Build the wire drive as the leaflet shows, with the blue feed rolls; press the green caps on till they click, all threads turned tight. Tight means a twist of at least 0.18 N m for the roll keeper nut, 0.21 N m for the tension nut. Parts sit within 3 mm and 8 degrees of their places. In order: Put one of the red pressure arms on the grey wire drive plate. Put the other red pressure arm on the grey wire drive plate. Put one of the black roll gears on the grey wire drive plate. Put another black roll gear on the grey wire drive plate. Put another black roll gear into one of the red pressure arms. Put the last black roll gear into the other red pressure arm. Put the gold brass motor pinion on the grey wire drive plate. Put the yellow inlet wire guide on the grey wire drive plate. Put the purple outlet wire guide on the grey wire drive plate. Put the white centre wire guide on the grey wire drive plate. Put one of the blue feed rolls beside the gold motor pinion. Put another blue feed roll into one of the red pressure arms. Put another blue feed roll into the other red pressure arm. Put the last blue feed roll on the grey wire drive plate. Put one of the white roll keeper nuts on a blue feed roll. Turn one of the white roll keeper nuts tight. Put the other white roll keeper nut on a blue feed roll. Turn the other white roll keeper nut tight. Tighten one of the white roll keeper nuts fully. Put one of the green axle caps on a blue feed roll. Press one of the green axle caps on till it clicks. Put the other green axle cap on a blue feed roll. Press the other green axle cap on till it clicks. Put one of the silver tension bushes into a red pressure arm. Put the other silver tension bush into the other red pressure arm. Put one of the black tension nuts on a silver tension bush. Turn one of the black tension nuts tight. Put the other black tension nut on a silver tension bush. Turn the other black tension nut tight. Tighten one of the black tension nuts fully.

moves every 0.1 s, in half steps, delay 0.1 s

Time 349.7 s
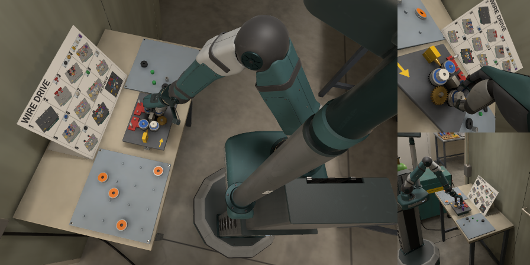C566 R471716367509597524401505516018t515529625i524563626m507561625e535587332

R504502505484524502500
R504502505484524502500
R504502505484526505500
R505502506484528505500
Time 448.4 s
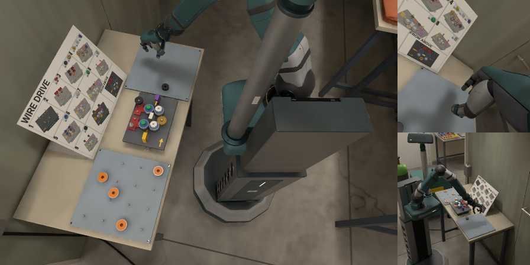C566 R463709433499600503416497553026t515518624i515575625m507544574e535588388

R526502594489532506500
R525502595491532507500
R525502593492530506500
R526500587493528508500
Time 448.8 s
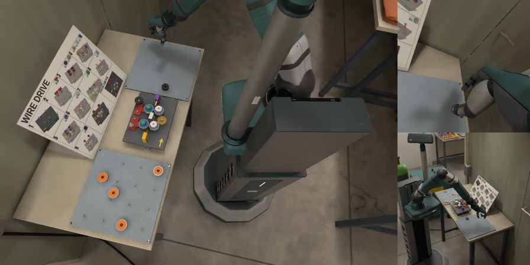C566 R467709453494600496432498573026t515518624i515575625m507544574e537592397

R523500577493526508500
R518502565495522507500
R512502541498512504500
hold
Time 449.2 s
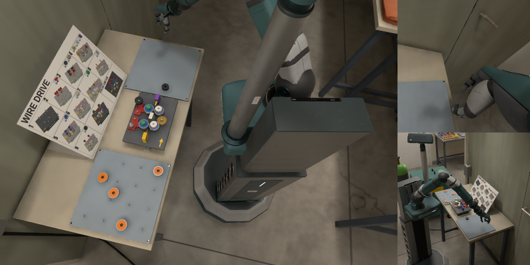C566 R471709469488599492448500585026t515518624i515575625m507544574e538596404

R504498502500500500500
hold
R501500502
B496500500
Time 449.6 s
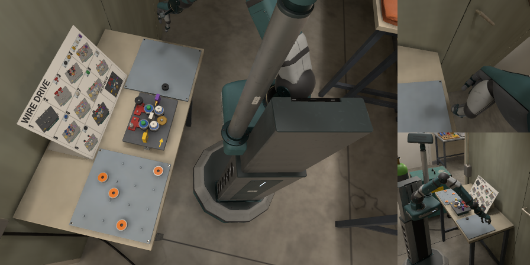C566 R472709471487599492449500586026t515518624i515575625m507544574e539596405

B488500500
B478500500
B468500500
B459500499
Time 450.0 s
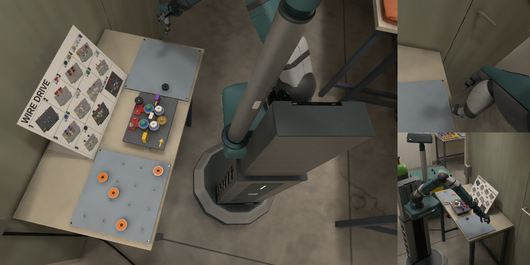C566 R472709467487599492449500586026t515518624i515575625m507544574e539597400

B451500499
B444500499
B439500500
B436500500
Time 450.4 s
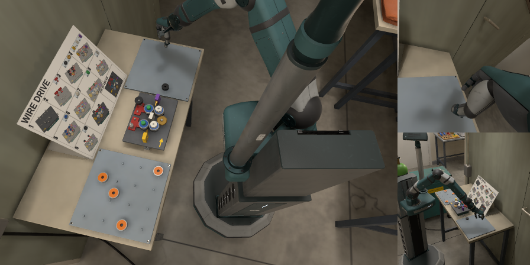C566 R472709446487599492449500586026t515518624i515575625m507544574e539596379

B434500499
B433500499
B435500499
B437500500
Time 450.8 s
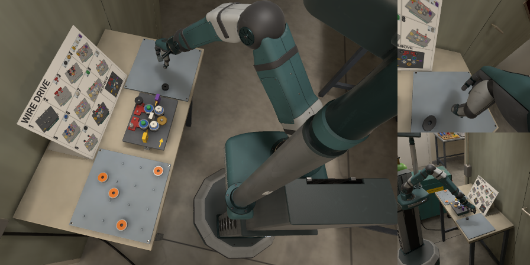C566 R473709417487599493449500586026t515518624i515575625m507544574e540596350

B441500500
B447500500
B454500499
B462500499
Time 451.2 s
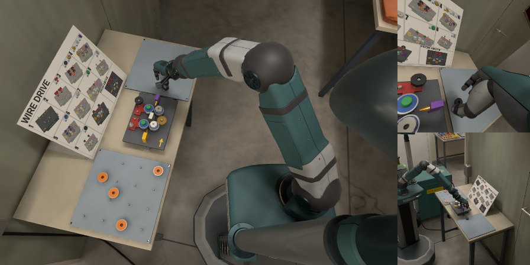C566 R473709390487599493449500586026t515518624i515575625m507544574e540596324

B471500500
B480500500
B490500500
hold
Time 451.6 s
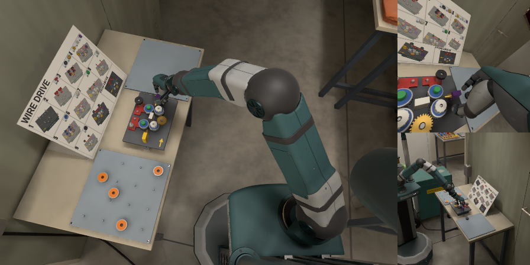C566 R474709377487599493449500586026t515518624i515575625m507544574e540596311

hold
hold
hold
hold
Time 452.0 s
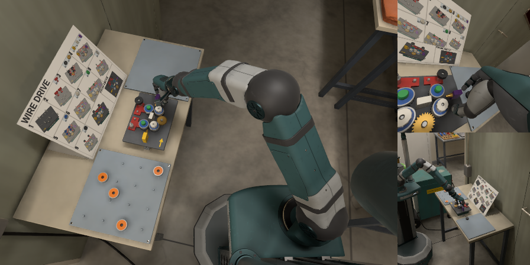C566 R474709377487599493449500586026t515518624i515575625m507544574e540596310

hold
R505510519500502500500
R510522538500506500500
R514530556500508500500
